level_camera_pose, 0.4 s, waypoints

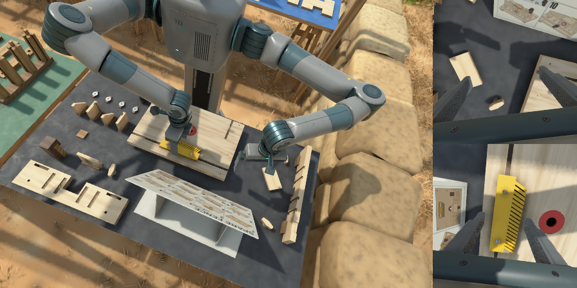R -42 849 452, 0 100 -1, 35 1 94, 76. L 247 806 340, 0 100 0, -100 0 -3, 128. Base. Camera 1748, 11 87 48, 99 -13 0
R489712363500600499535501594076 L562702335500600500400500497128 B500500500

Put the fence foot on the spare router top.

R467710350499600500535500594066
